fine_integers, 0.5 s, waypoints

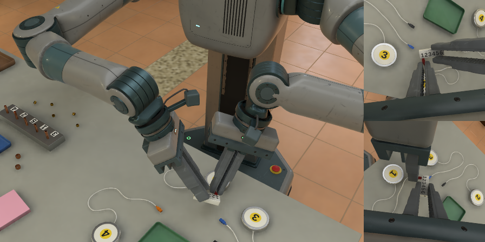R 577 166 72, -8 51 -86, 89 42 16, 17. L 537 185 51, 26 -21 -94, 36 -88 30, 5. Camera 1044 373 704, -66 -36 -66, -47 88 -1
57709,16625,7160,-14136,-23434,-5752,1715,53733,18483,5116,28002,5839,3138,474

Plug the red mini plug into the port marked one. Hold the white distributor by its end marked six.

57645,16588,7156,-14122,-23442,-5723,0,54783,18948,5254,28105,5595,3467,7
